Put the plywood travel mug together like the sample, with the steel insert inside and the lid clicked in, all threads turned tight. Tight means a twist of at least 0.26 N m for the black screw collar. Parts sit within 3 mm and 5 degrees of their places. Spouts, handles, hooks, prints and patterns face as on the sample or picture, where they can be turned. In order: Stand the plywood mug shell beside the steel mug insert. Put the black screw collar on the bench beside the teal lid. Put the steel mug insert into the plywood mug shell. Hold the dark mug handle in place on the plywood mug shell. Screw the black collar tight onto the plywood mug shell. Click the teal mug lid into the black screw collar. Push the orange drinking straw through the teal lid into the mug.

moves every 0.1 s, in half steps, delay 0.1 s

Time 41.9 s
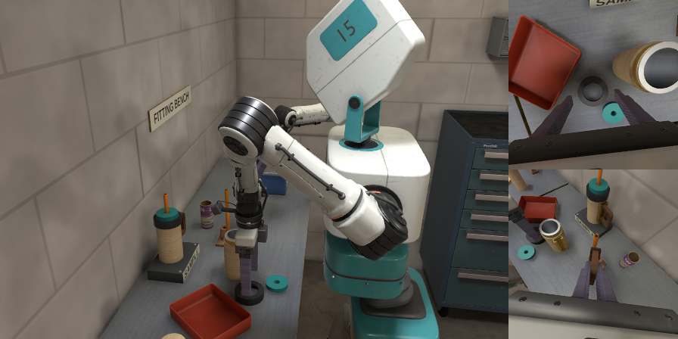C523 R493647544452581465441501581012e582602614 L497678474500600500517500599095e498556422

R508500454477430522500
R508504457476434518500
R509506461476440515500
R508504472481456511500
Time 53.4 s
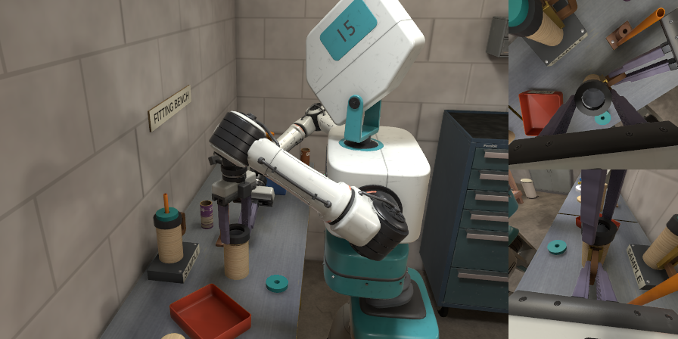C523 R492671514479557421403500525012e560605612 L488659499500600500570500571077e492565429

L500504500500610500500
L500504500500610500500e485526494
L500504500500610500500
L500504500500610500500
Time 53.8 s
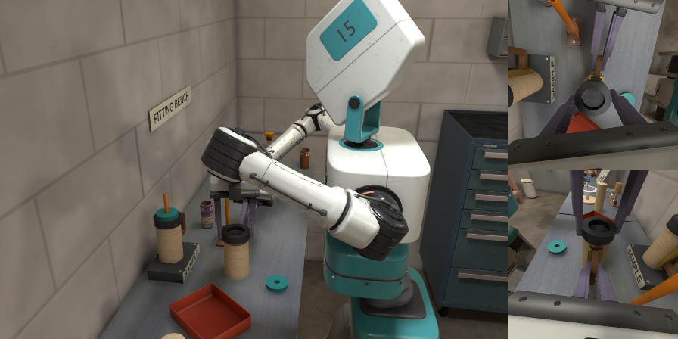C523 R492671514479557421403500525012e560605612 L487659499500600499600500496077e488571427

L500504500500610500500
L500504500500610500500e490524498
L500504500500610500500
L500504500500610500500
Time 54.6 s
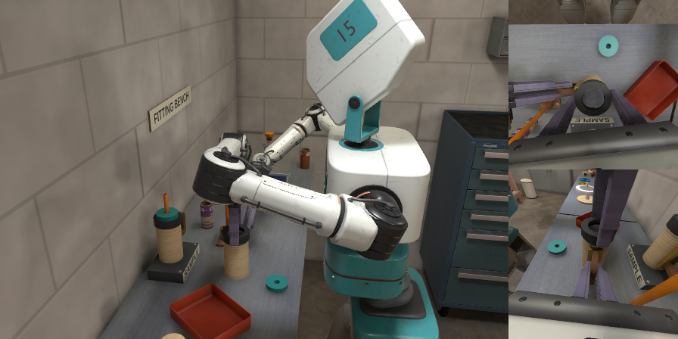C523 R492671514479557421403500525012e559605612 L487659499499600500486500401077e484582425

L501504502500608500500
L501504502500594500500
L501504502500574500500
L500504500500542500500
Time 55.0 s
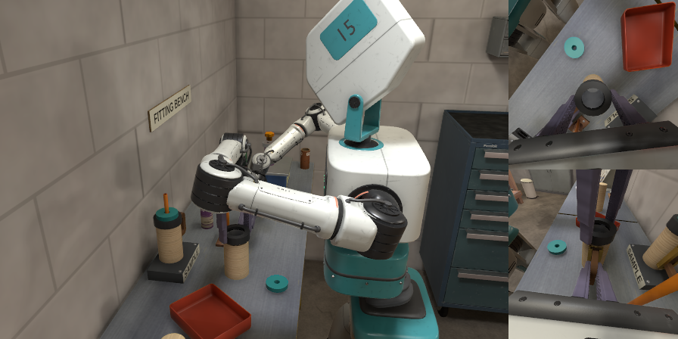C523 R492671514479557421403500525012e559605612 L487659500499600500420500440077e483586425

hold
hold
L500500500500500500500
hold
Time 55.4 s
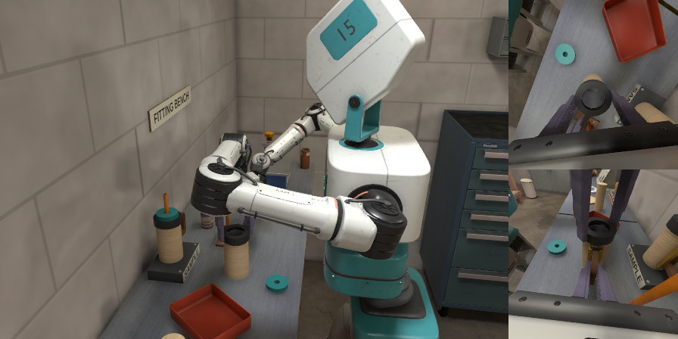C523 R492671514479557421403500525012e559605612 L487659500499600500410500456077e482587425

hold
hold
L500500500500500500513
hold
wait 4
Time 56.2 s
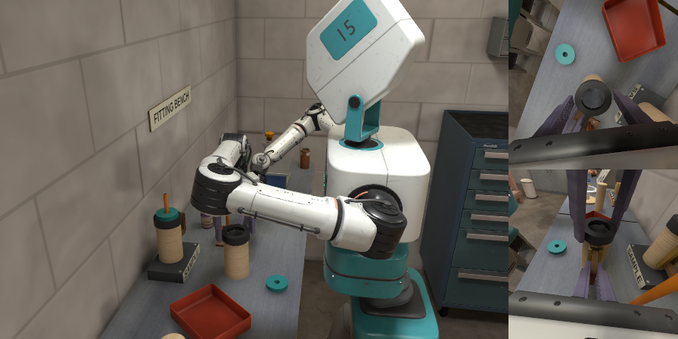C523 R492671514479557421403500525012e559605612 L487659500500600500410500456090e482587425

L500500500500498500500
L500500500500476500500
L500502500500446500500
L500502500500420500500
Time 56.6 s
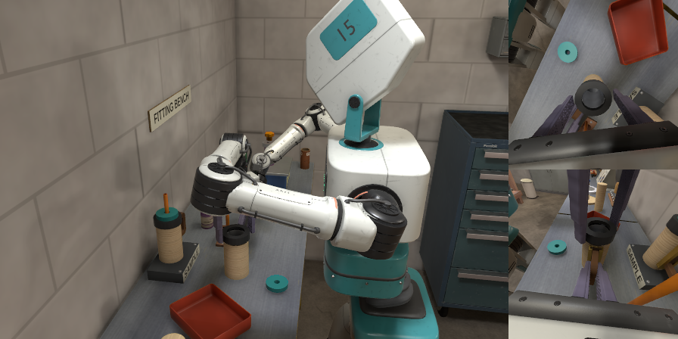C523 R492671514479557421403500525012e559605612 L487659500499600500417500445090e482587425

L500500500500404500500
L502498499500396500500e506480501
L502498499500392500500
L500500500500392500500
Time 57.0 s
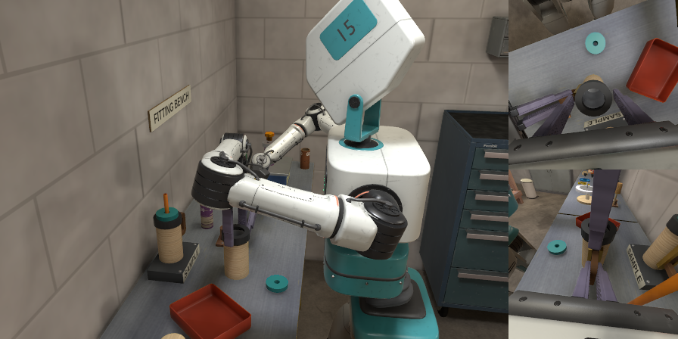C523 R492671514479557421403500525012e559605612 L488659500499600500476500403090e483584425

L500500500502392499500e507480502
L500500500502394499500
L500500500500394500500
L500500500500392500500
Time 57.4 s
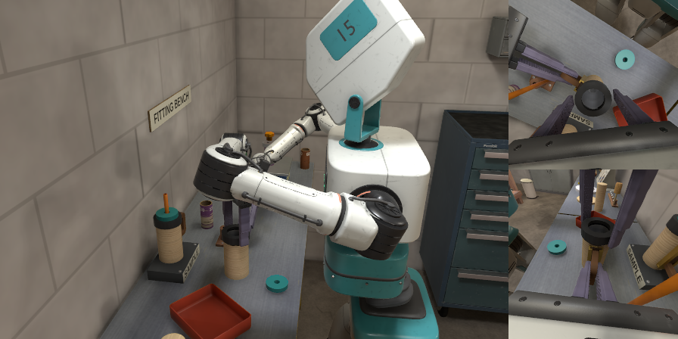C523 R492671514479557421403500525012e559605612 L488659499500600500554500416090e485579425

L500500500500392500500e511472504
L500500500500394500500
L500500500500394500500
L500500500500394500500
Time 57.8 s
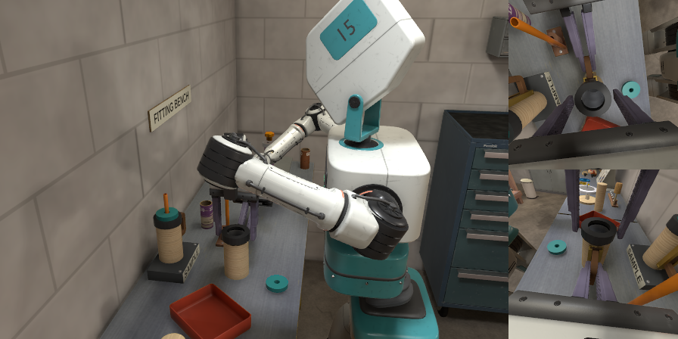C523 R492671514479557421403500525012e559605612 L488659500500600499598500482090e487574427

L500500500500394500500
L500500500500392500500e516470507
L500498500500392500500
L500498500500394500500
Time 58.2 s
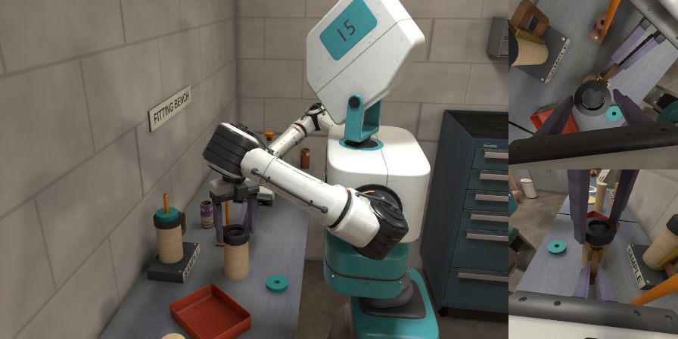C523 R492671514479557421403500525012e559605612 L488659500500600500580500560090e490569428

L500500500500394500500
L500502500500394500500
L500500500500392500500e527466517
L500498500500392500500
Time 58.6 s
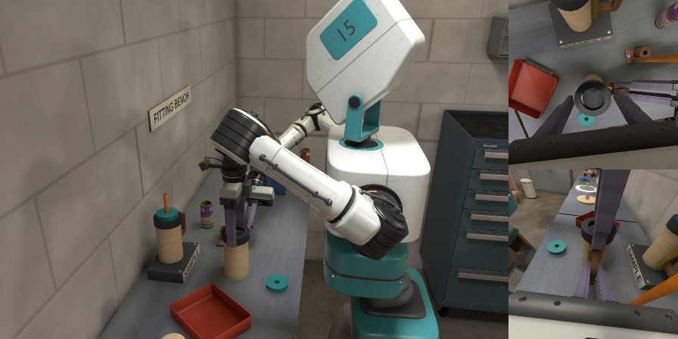C523 R492671514479557421403500525012e559605612 L488659500501600500511500599090e493563430

L500500500500394500500
L500500500500394500500
L500500500500394500500
L500500500500406500500
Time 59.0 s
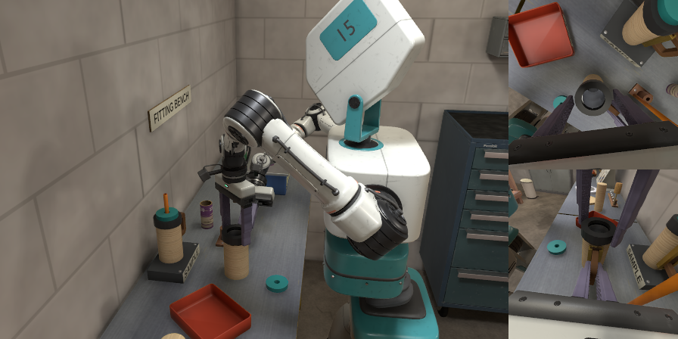C523 R492671514479557421403500525012e559605612 L488659499500600501435500576090e500556434

L500500500500424500500
L500500500500454500500
L500500500500484500500
hold
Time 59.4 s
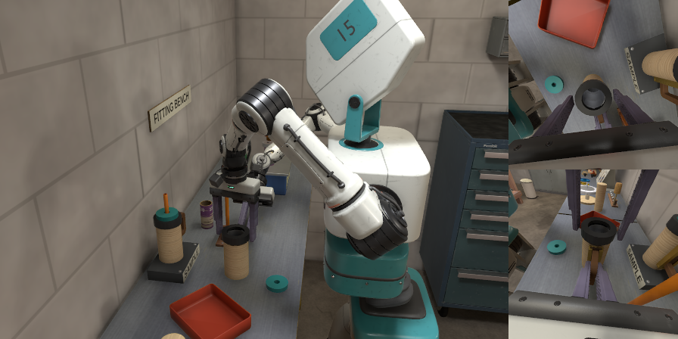C523 R492671514479557421403500525012e559605612 L488659500500600501407499537090e505551438

hold
L500500500499500498484
hold
hold
hold
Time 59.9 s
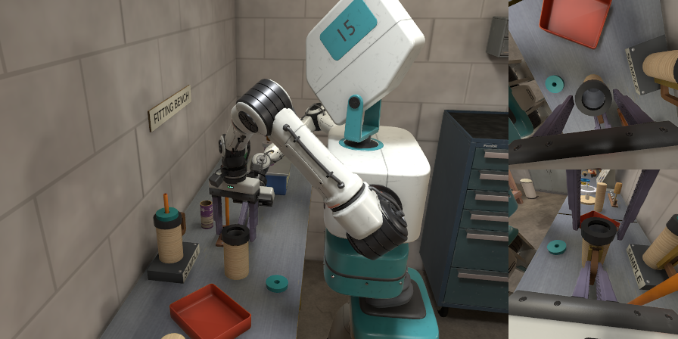C523 R492671514479557421403500525012e559605612 L488659499501600500407500537090e505552438

hold
hold
L500500500500512500497
L500500500501542502500
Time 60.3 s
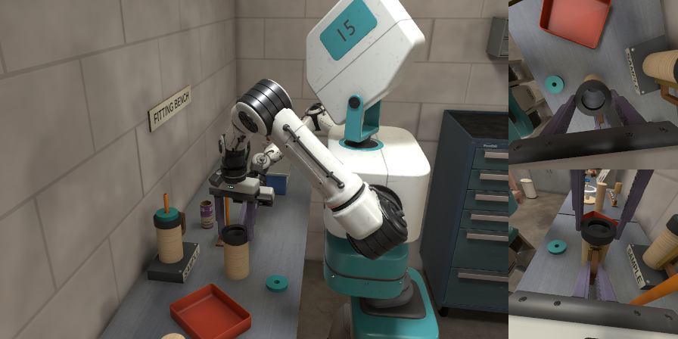C523 R492671514479557421403500525012e559605612 L487659499500600500407500538077e505552438

L500500500501572502500
L500500500500596500500
L500500500500610500500
L500500500500616500500
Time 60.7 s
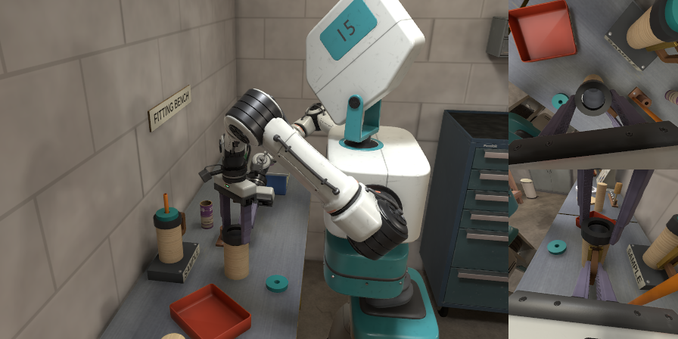C523 R492671514479557421403500525012e560605612 L488659499500600500445500584077e500555435

L500500500500616500500
L500500500502616499500
L500500500502616499500e477528482
L500500500502616499500
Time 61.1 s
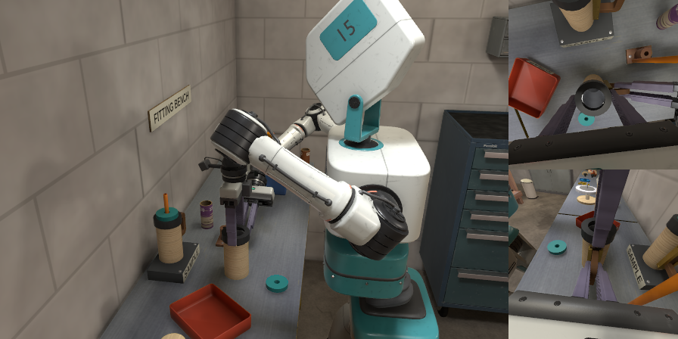C523 R492671514479557421403500525012e559605612 L487659499501600500530500595077e493563430

L501500502502616499500
L500500500502616499500
L500500500502616499500
L500500500502616499500e487524490
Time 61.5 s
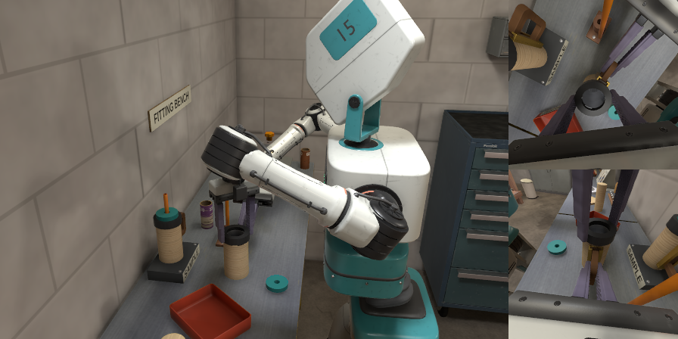C523 R492671514479557421403500525012e559605612 L487659499500600499593500536077e489570428

L501500502502616499500
L503500500500616500500
L503500500500616500500
L500500500500616497500
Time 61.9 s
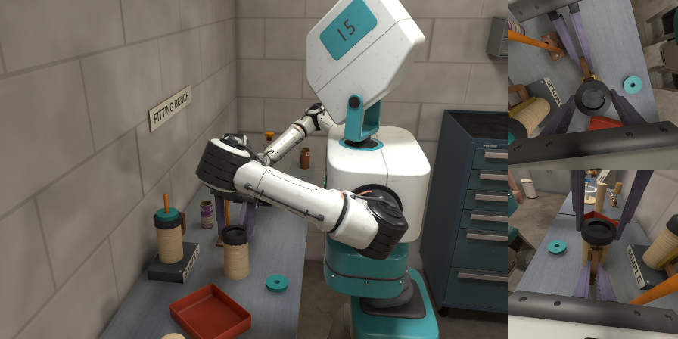C523 R492671514479557421403500525012e559605612 L487659499499600499587501451077e486576426

L500500500500616497500e492522496
L500500500500616500500
L501500502500616500500
L500500500499616498500
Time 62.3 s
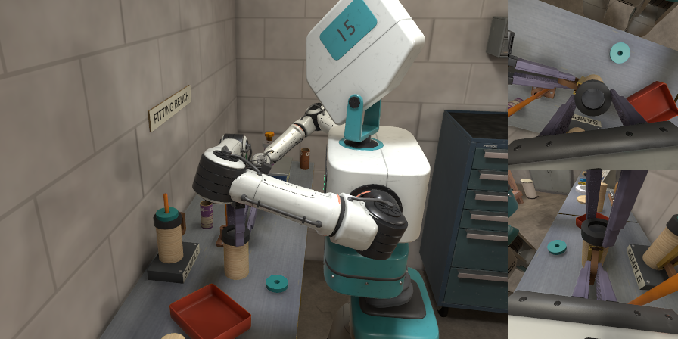C523 R492671514479557421403500525012e559605612 L487660499499600500517500401077e484581425

L500500500499616498500
L502500499500616500500e496514498
L502500499500610500500
L500500500500594500500
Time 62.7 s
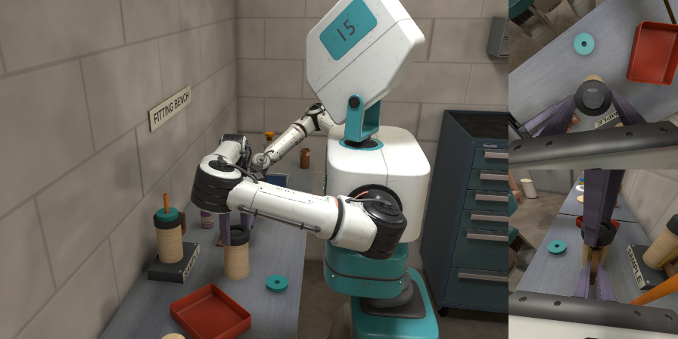C523 R492671514479557421403500525012e559605612 L487660499500600500435500424077e483586424

L500500500500568500500
L501500502500534500500
hold
hold
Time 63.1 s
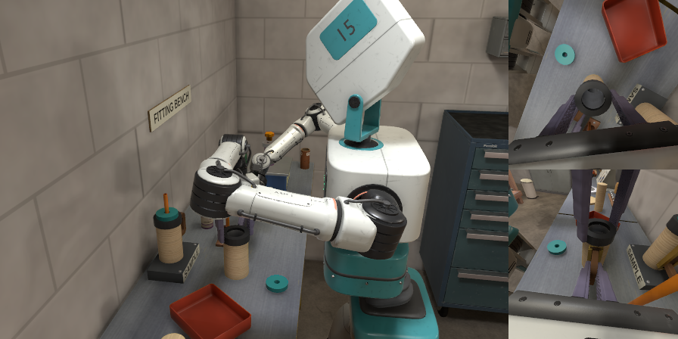C523 R492671514479557421403500525012e559605612 L487660499500600501410500457077e482588424

L500500500500500500514
hold
hold
hold
L500500500500498500500
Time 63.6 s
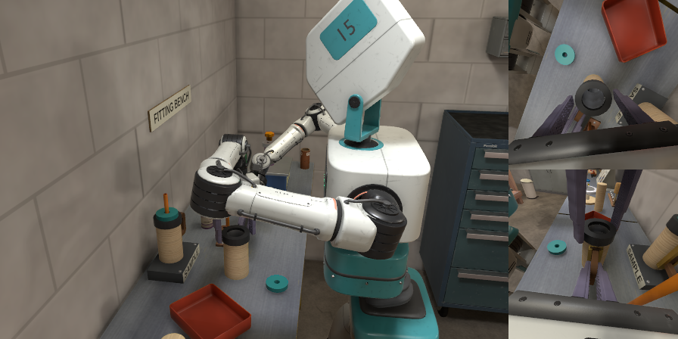C523 R492671514479557421403500525012e559605612 L487660499500600501410500457091e482588424

L500500500500476500500
L500500500500446500500
L500500500500420500500e504482502
L500500500500404500500
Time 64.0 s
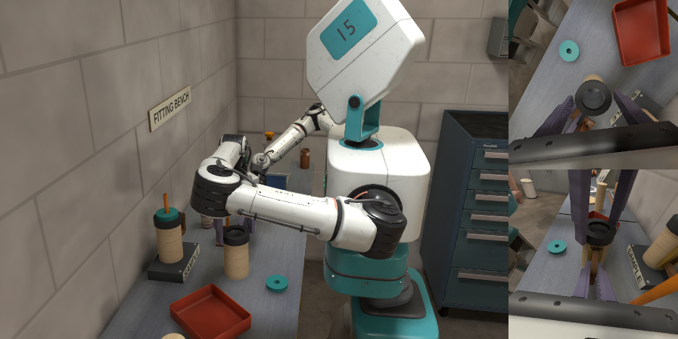C523 R492671514479557421403500525012e559605612 L487660499500600500420500440091e482588424

L502498499499396498500
L500500500500392497500
L500500500500392500500
L499500498500394500500e508476501
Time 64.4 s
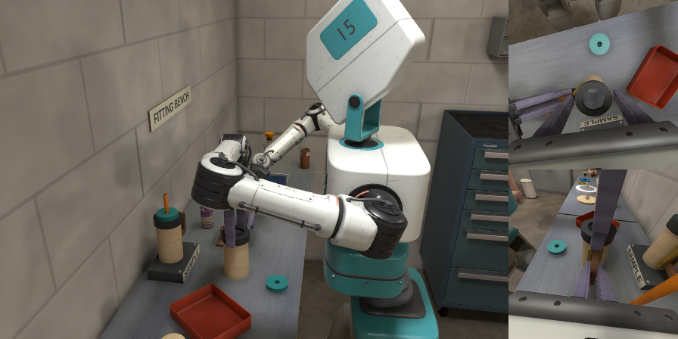C523 R492671514479557421403500525012e559605612 L488660499500600500485500401091e483584425

L500500500500394500500
L500498500500392500500
L500498500500392500500
L500500500500394500500
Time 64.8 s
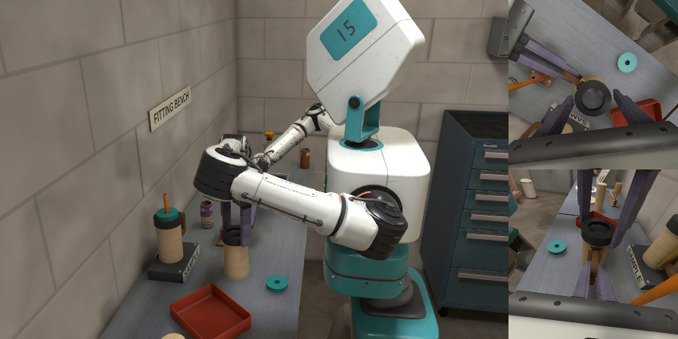C523 R492671514479557421403500525012e559605612 L487659499500600500562500422091e485579425

L501500502500394500500e511472507
L500500500500392500500
L500500500500392500500
L500500500500392500500
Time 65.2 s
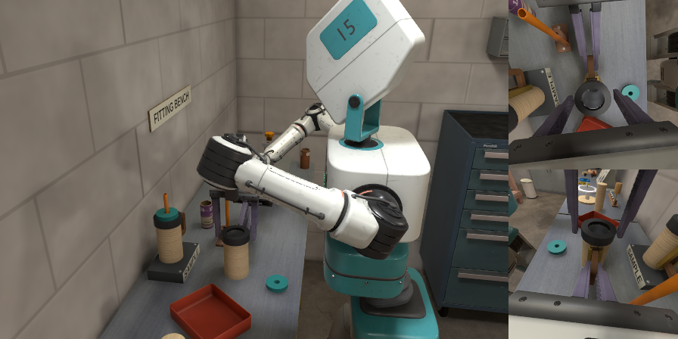C523 R492671514479557421403500525012e559605612 L487659499500600500600500492091e487574427

L500500500500394500500e516472507
L500500500500394500500
L500500500500392500500
L500500500500392500500
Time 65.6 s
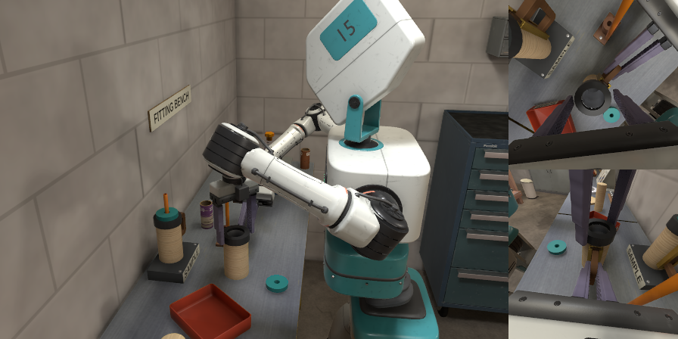C523 R492671514479557421403500525012e559605612 L488660499500600500574500567091e490568428

L500500500500394500500
L500500500500394500500e524466516
L500500500500392500500
L500500500500392500500
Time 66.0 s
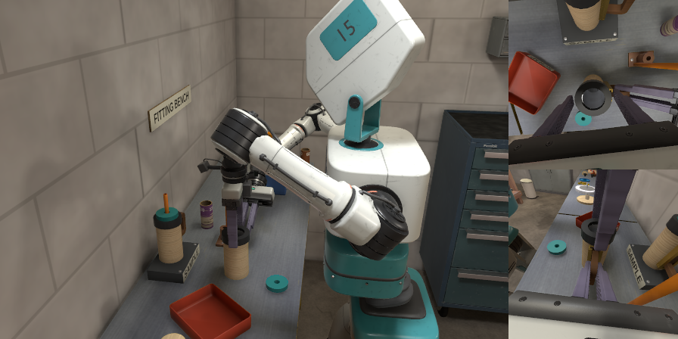C523 R492671514479557421403500525012e559605612 L487660499500600500501500600091e494562431

L500500500500394500500
L500500500500396500500
L500500500500406500500
L500500500499422498500
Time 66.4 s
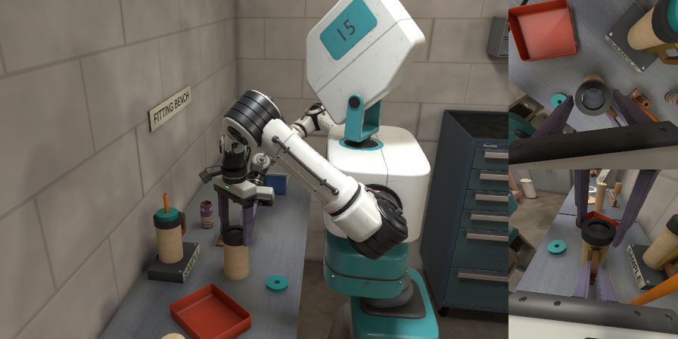C523 R492671514479557421403500525012e559605612 L487660499500600500428500569091e500555435

L500498500499454498500
L500498500500484500500
L500500500
hold
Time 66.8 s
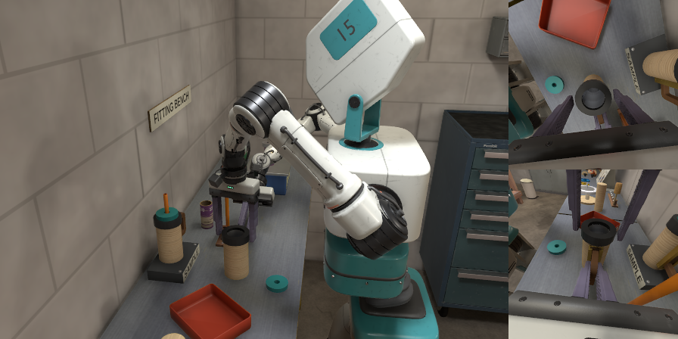C523 R492671514479557421403500525012e559605612 L487659499500600500407500537091e504552438

L500500500500500500484
hold
hold
hold
hold
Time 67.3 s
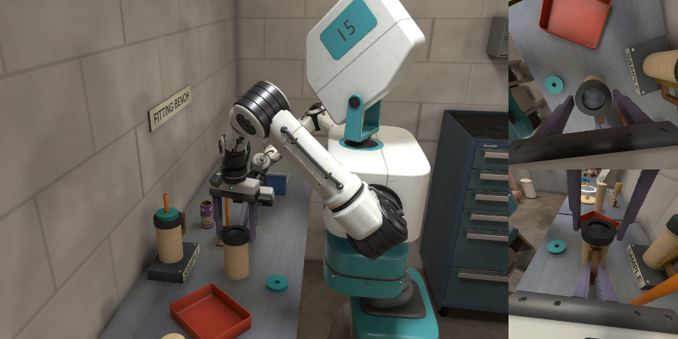C523 R492671514479557421403500525012e559605612 L487659499500600500407500537078e504552437

L500500500500500500497
L500500500500502500500
L500500500500524500500
L500500500500554500500
L500502500500580500500
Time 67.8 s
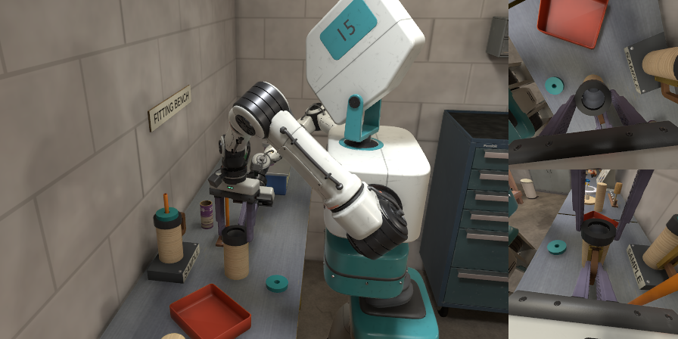C523 R492671514479557421403500525012e559605612 L487659499500600500410500544076e503553437

L502502499500598500500
R500500500 L500500500500492500500
hold
hold
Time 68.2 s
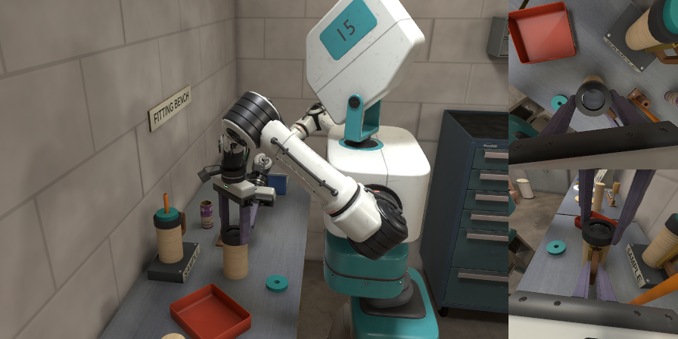C523 R492671514478557421404500527013e560605612 L487659499500600500429500570077e500556435

hold
hold
L498500504501506502500
L498500504501518502500
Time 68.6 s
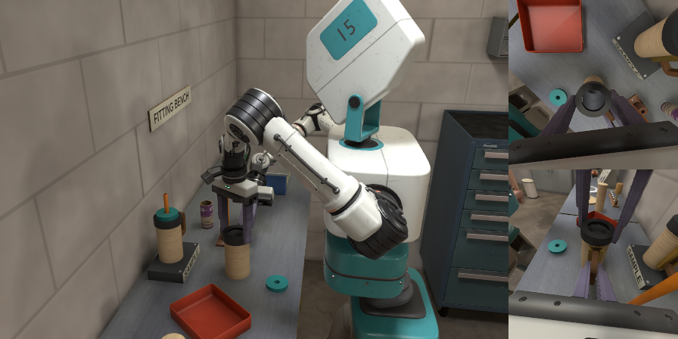C523 R492671514480557420403500525012e559605612 L487659499500600499425501567077e500555435

L498500504502528499500
L500500503502532499500
R499500498500500500500 L503500503502534499500
R500500500500498500500 L503500500500496500500
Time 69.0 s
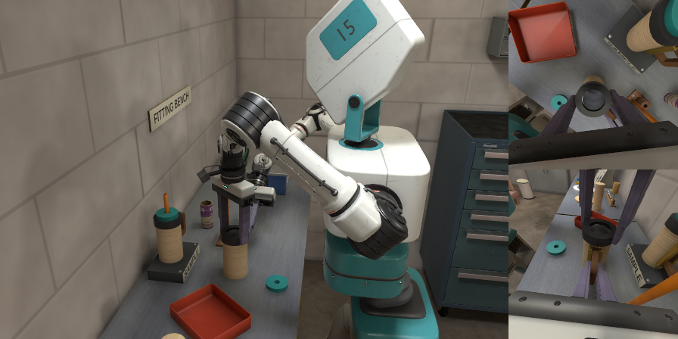C523 R492671514477557421404500529013e561605613 L486659499500600500436500577077e499557434

hold
hold
hold
hold
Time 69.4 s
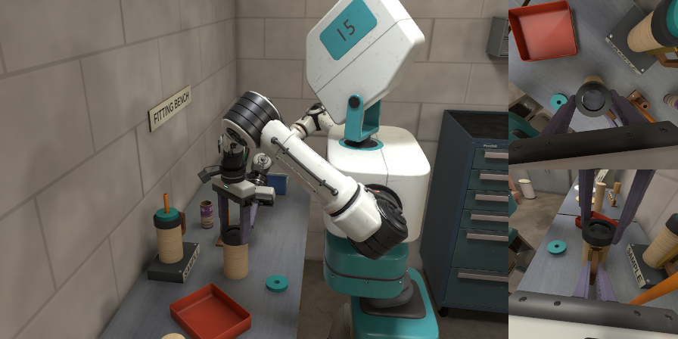C523 R492671514478557421404500527013e560605612 L486659499500600500434500575077e499556434

R500500500500500500523 L500500500500500500518
hold
hold
hold
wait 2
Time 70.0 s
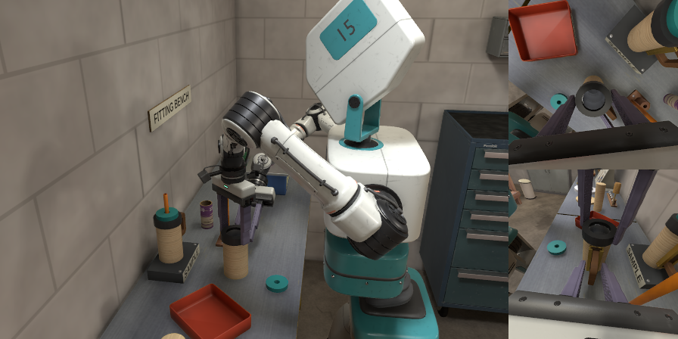C523 R492671514478557421404500527036e560605612 L486659499500600500434500575092e499556434

R503498503 L499496498
R506484516 L495484497
R509466526503500500500 L490466491503498497500
R514440523515500496500 L476444481506490492500
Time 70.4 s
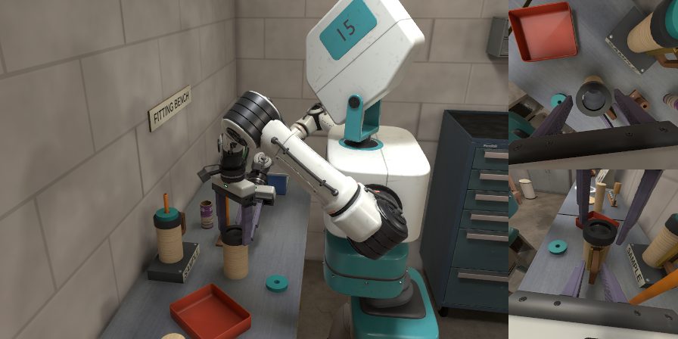C523 R492670516478557421404500527036e562605613 L486658499500600500434500575095e499556434

R519424507529500491500 L463428471511484488500
R523428478536500491500 L452424462514482486500
R529446450538500489500 L449428457516480484500
R538474427539500488500e401396450 L443442454515480487500
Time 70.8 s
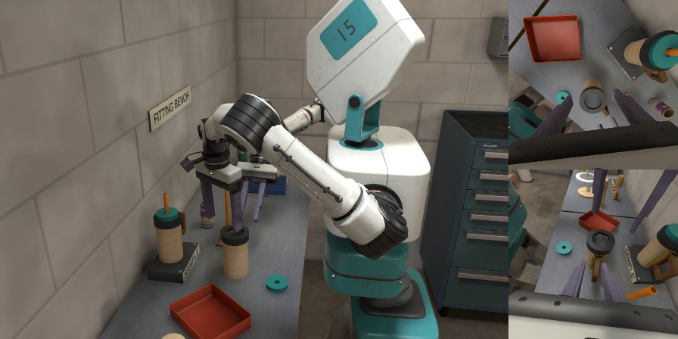C523 R497655517481572433404500527036e564596613 L479643493507599508426500568095e498555420

R545498413541500490500 L436458452515482487500
R548512411542500488500e369394390 L430478447515482487500
R547524416541502487500e367432369 L427494444515482490500
R542548426539502488500e374462352 L436502452514484491500
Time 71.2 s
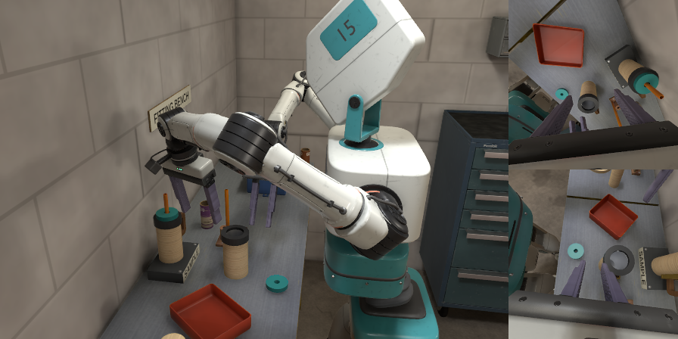C523 R506653500488591459403499526036e539572595 L465634482515596522417500556095e496559405

R538572437538500489500 L452504464510488494500
R532584450538500489500 L473508481506492498500
R526584463534500490500 L492510494
R518562477523500494500 L500506500
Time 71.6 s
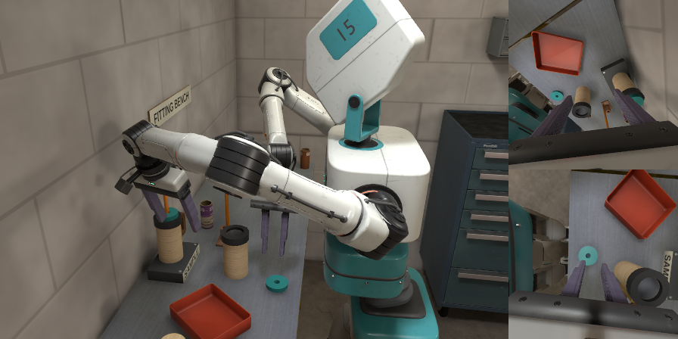C523 R514667486496599489404499527036e515567560 L454634474518593532412500548095e494565398

R508534491
R503514497503500500500
hold
hold
